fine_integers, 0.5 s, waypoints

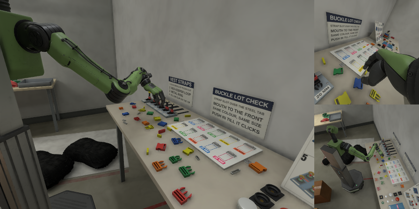R 402 -569 142, 14 -24 -96, -58 -81 11, 25, tips 15 27 124, 23 66 125, 6 67 125, -10 40 66. Base. Camera -499 -727 439, 93 18 -32, 19 -98 1
40192,-56936,14194,28039,-8829,3047,2458,1503,2693,12424,2348,6621,12548,604,6681,12496,-981,4014,6618,0,0,0

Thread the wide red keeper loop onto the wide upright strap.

40174,-56801,14273,28041,-8821,3031,2494,1501,2656,12459,2343,6603,12567,599,6620,12499,-982,4057,6503,-6056,286,-946
